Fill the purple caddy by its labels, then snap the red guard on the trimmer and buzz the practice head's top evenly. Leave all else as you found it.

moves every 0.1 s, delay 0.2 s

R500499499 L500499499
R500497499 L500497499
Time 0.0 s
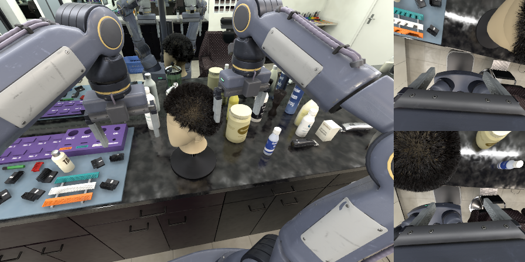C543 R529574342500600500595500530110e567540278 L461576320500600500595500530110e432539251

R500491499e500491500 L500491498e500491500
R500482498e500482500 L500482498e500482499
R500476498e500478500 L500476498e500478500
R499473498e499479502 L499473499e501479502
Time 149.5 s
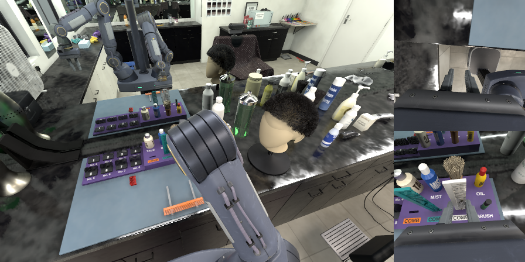C543 R480651386477571567595501531027e503552294 L380616265500600500595500530025e451536237

hold
hold
hold
R501499499500500500512
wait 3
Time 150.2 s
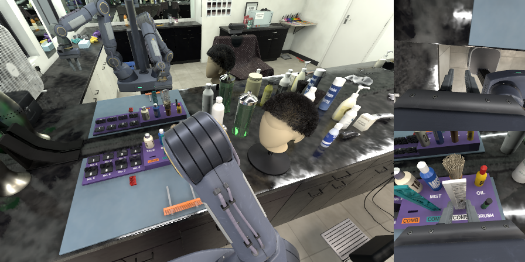C543 R480652386477571567595501531027e502553294 L380616265500600500595500530025e451536237

R501498498
R504490490
R506484482499500500500
R505486479496496499500
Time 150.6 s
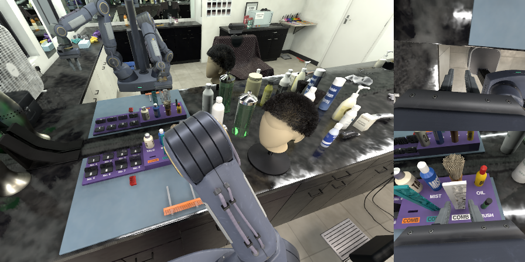C543 R480652386478571567595501531039e502553294 L380616265500600500595500530025e451536237

R504492480493492497500
R504493483491491496500
R504491484491490496500
R504491480490488495497e554501515
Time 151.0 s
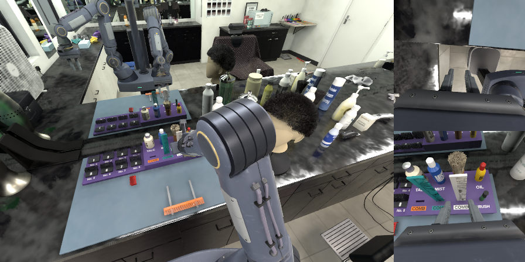C543 R482647378476575561593500537039e519545295 L380616265500600500595500530025e451536237

R502496470486484492500e540504511
R501499464483480489500e530506511
R502502459481476486500e517506510
R503504453480472482500
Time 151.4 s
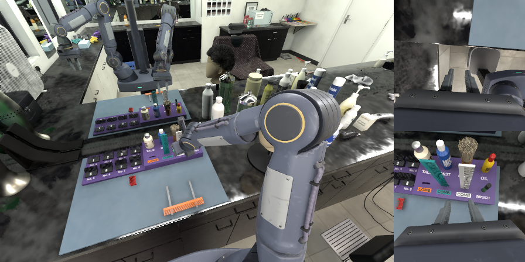C543 R483644369473586543585499553038e544545302 L380616265500600500595500530025e450536237

R504507450480471478500
R505508452482471475500
R506509454486471474500
R507510456489470472500
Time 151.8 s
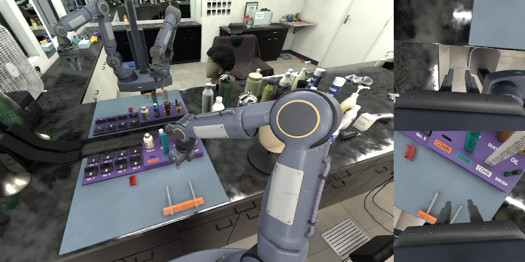C543 R485645350489599509557500582036e547547307 L380616265500600500595500530025e450536237

R508512459492471471500
R508513463495471471500
R507514469499473472500
R506516475502474473500
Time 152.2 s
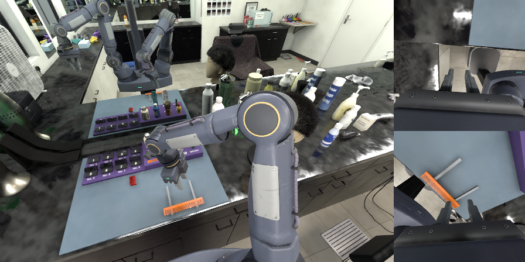C543 R488650331530595496516500599036e532551311 L380616265500600500595500530025e450536237

R505517483503478478500
R503518491503484484500
R502513497502491491500
R502506499
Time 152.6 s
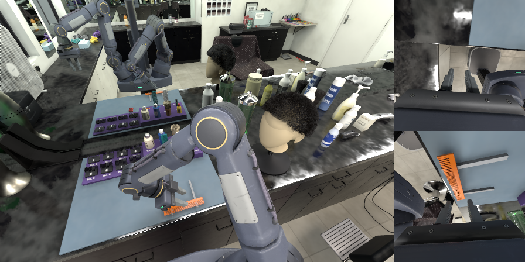C543 R491657320563577515477500597036e511557310 L381616265500600500595500530025e451536237

hold
R501499499500500500500
hold
hold
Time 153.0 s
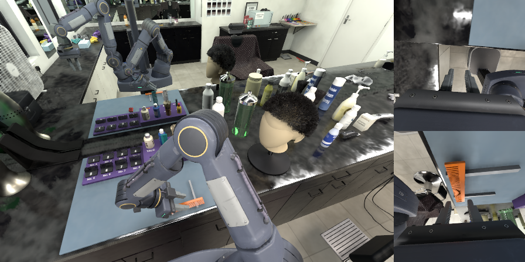C543 R491660320567571521469500595036e504561309 L380616265500600500595500530025e451536237

R502503500
R502508501
R502512501
R501513500
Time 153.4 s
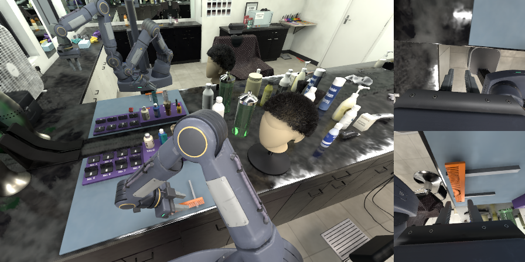C543 R491661320567571522469500595036e504561309 L380616265500600500595500530025e451536237

R501512499
R501511499
R501508499
hold
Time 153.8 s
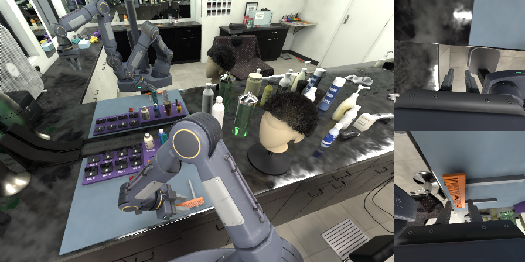C543 R491666320568571522469500595036e501564311 L380616265500600500595500530025e451536237

hold
R501499499501500500487
hold
hold
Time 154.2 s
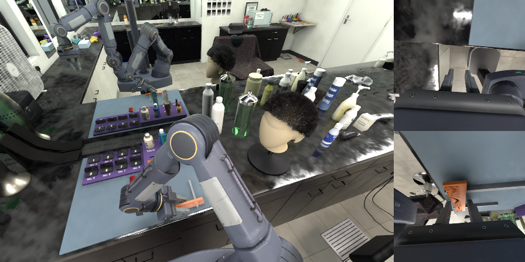C543 R491668320567571521469500595036e500565311 L380616265500600500595500530025e451536237

hold
hold
hold
hold
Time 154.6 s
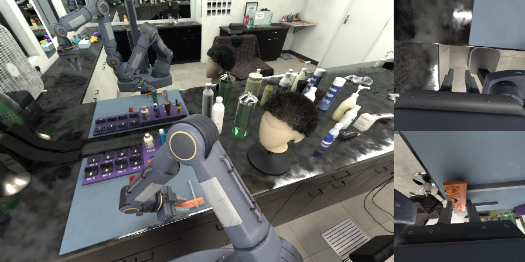C543 R491668320568570522469500595027e500565311 L380616265500600500595500530025e451536237

hold
R500488500499503503500
R498477502498507508500
R490471509497515516500
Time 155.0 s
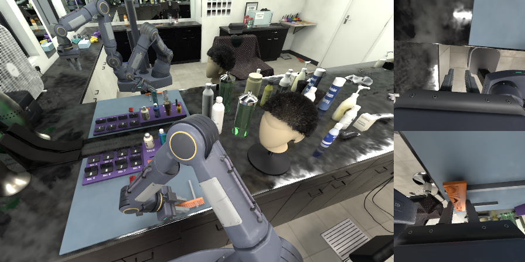C543 R491668320568570522469500595027e500565311 L380616265500600500595500530025e451536237

R482470517497523523500
R474469526498528528500
R469470532501529529500
R466471537505529529500
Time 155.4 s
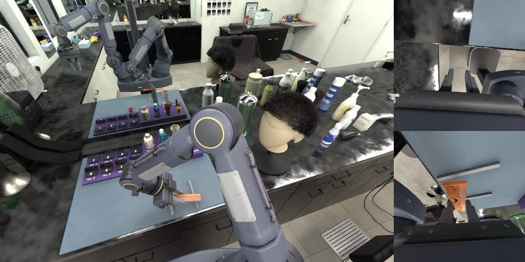C543 R486657324553585506491499600027e515557312 L380616265500600500595500530025e451536237

R466474539508528528500
R466475542511529528500
R466476544514529526500
R467477544517529524500
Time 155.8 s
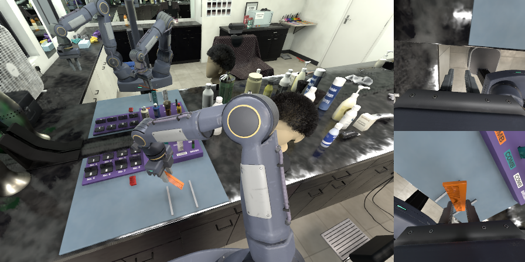C543 R471644340512599496535499594027e529553313 L380616265500600500595500530025e451536237

R468479545520529523500
R470484543523529520500
R474488541524529517500
R480494533523525513500
